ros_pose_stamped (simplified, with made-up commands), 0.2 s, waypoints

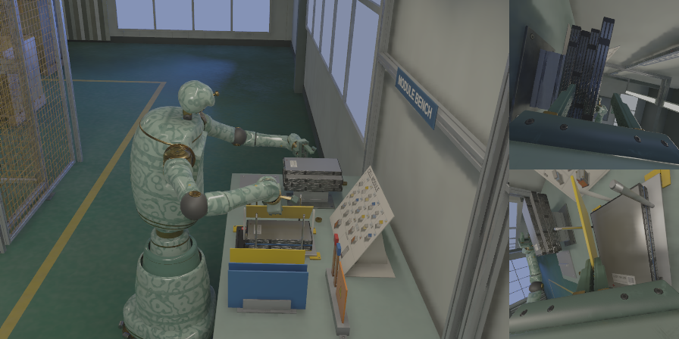R 484 -241 181, 26 65 -72, 0 -74 -67, 4. L 649 261 167, 35 -94 -3, 0 -3 100, 65. Base. Camera 387 -1964 1155, 0 90 -43, 100 1 2
right_pose: {position: {x: 0.4839, y: -0.2413, z: 0.1808}, orientation: {x: -0.925, y: 0.046, z: -0.122, w: 0.357}}
right_gripper: {position: 0.0036}
left_pose: {position: {x: 0.6486, y: 0.2615, z: 0.1670}, orientation: {x: 0.706, y: 0.125, z: 0.127, w: 0.686}}
left_gripper: {position: 0.0651}
base: {forward: 0.0000, left: 0.0000, turn_left: 0.000}

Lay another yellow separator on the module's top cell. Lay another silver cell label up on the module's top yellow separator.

right_pose: {position: {x: 0.4838, y: -0.2382, z: 0.1718}, orientation: {x: -0.925, y: 0.046, z: -0.122, w: 0.358}}
right_gripper: {position: 0.0000}
left_pose: {position: {x: 0.6533, y: 0.2496, z: 0.1656}, orientation: {x: 0.698, y: 0.123, z: 0.123, w: 0.695}}
